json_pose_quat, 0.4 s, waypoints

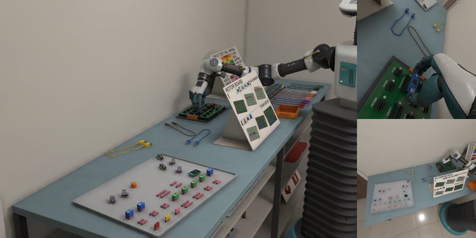R 493 -587 62, 3 -2 -100, 87 49 1, 49, tips 15 15 124, 23 79 126, 7 79 125, -10 41 61, -21 40 55. Base. Camera 1760 1204 722, -51 -80 -31, -84 54 0
{"arm": {"position": [0.493, -0.587, 0.062], "rotation": [0.018, 0.503, 0.864, -0.003], "gripper": 0.049, "thumb": [0.015, 0.015, 0.124], "index": [0.023, 0.079, 0.126], "middle": [0.007, 0.079, 0.125], "ring": [-0.010, 0.041, 0.061], "little": [-0.021, 0.040, 0.055]}, "base": [0.000, 0.000, 0.000]}

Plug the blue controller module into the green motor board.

{"arm": {"position": [0.493, -0.588, 0.053], "rotation": [0.014, 0.503, 0.864, -0.006], "gripper": 0.034, "thumb": [0.016, 0.020, 0.124], "index": [0.024, 0.076, 0.125], "middle": [0.007, 0.077, 0.125], "ring": [-0.010, 0.041, 0.060], "little": [-0.021, 0.041, 0.055]}}
